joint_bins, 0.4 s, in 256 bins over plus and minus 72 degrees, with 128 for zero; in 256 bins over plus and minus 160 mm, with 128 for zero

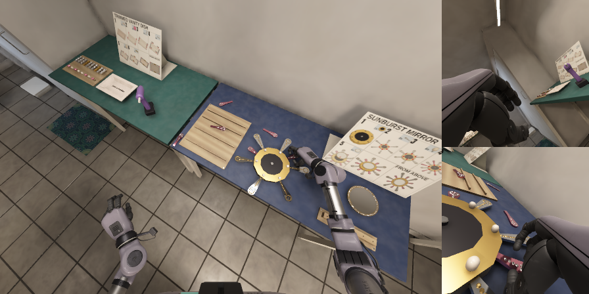R joints -1 32 90 62 -42 -27, 507 -396 8, 22 21 -95, 93 26 27, 18, tips 15 23 108, 23 69 110, 5 43 74, -11 40 66, -27 38 59. L joints -55 24 117 -96 -52 125, 261 400 144, 63 44 -64, -53 -37 -77, 34, tips 15 -22 125, 23 -72 125, 5 -72 125, -11 -40 66, -27 -38 59. Torso joints 634. Base. Head 0 66. Camera 220 0 786, 41 0 -91, 0 -100 0

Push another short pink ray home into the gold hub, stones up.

125 134 139 124 125 141 49 128 128 128 128 128 128 128 128 128 128 128 128 128 128 128 128 128 128 128 128 128 92 128 128 128 128 128 128 128 128 128 128 128 128 128 128 128 128 128 128 128 128 128
